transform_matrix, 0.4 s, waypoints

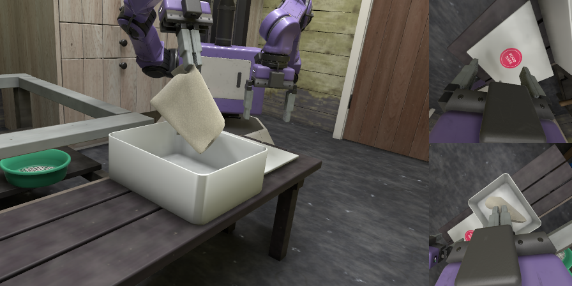R 722 -145 561, 52 19 -83, 34 -94 0, 7. L 564 61 428, 0 0 -100, 0 -100 0, 94. Camera 1410 -181 640, -94 13 -33, 10 99 9
right matrix: 0.785 0.338 0.520 0.722 0.283 -0.941 0.186 -0.145 0.552 0.001 -0.834 0.561; gripper: 0.007
left matrix: 1.000 0.000 0.000 0.564 0.000 -1.000 0.000 0.061 0.000 0.000 -1.000 0.428; gripper: 0.094

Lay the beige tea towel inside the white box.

right matrix: 0.866 0.347 0.361 0.717 0.319 -0.938 0.135 -0.147 0.385 -0.002 -0.923 0.455; gripper: 0.004
